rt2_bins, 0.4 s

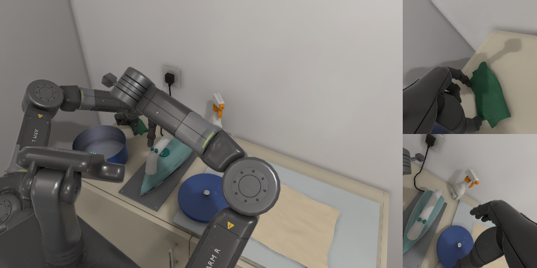R 429 81 298, 0 0 -100, 100 0 0, 96, tips 15 -12 123, 21 106 124, 4 106 125, -13 107 122, -28 104 102. L 596 428 2, 0 0 -100, -24 -97 0, 37, tips 12 -14 124, 21 -89 125, 6 -44 66, -10 -41 58, -21 -40 53. Camera -12 -327 836, 62 41 -68, 58 -81 4

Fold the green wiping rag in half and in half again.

0 128 128 128 128 128 128 0 128 128 128 128 128 128 128 128 128 128 128 128 128 128 128 129 128 130 112 133 134 160 129 136 128 128 128 128 128 128 128 128 128 128 128 128 128
